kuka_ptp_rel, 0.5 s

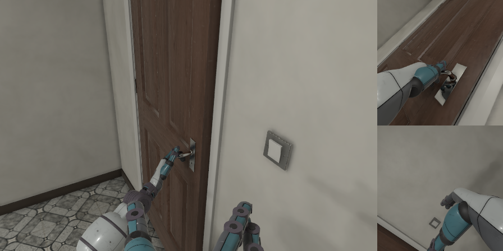R joints 144 41 -72 140 -141 89 -12, 579 43 1403, 59 80 -10, 81 -59 4, 119, tips 21 -14 152, 30 130 154, 6 130 155. L joints 56 24 18 77 32 -8 48, 935 622 950, 97 -24 -10, -26 -87 -43, 0, tips 83 -118 99, 33 -100 130, 7 -105 137. Torso joints 374. Camera 438 -177 1685, 46 74 -49, 86 -51 3

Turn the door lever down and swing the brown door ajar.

R: PTP_REL {A1 -0.07, A2 -0.03, A3 -0.01, A4 0.01, A5 -0.06, A6 -0.01, A7 0.02}
L: PTP_REL {A1 -15.78, A2 21.45, A3 -10.70, A4 5.42, A5 11.72, A6 14.01, A7 7.25}
L: SET_index({index_x 0.2, index_y -1.5, index_z -0.8})
L: SET_middle({middle_x 0.7, middle_y -1.6, middle_z 1.4})
